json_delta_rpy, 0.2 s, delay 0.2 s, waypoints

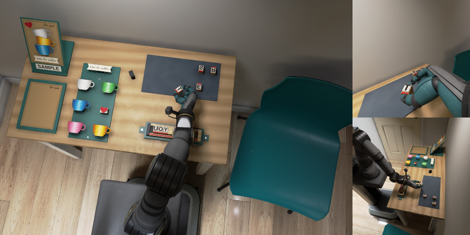R 530 -46 878, 60 57 -56, 69 -73 0, 12, tips 13 22 104, 13 55 105, 6 38 53. Base. Camera 122 -77 2068, 25 2 -97, 13 -99 1

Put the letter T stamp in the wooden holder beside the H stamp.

{"arm": {"position": {"x": -44.9, "y": -24.7, "z": -1.0}, "rotation": {"roll": 0.0, "pitch": -0.1, "yaw": 13.0}, "grip": 0.00, "thumb": {"thumb_x": 1.0, "thumb_y": 12.7, "thumb_z": -3.8}, "index": {"index_x": 1.1, "index_y": -12.1, "index_z": -3.5}, "middle": {"middle_x": 0.0, "middle_y": -0.4, "middle_z": 0.5}}, "base": {"forward": 0.2, "left": 0.2, "turn_left": 0.0}}
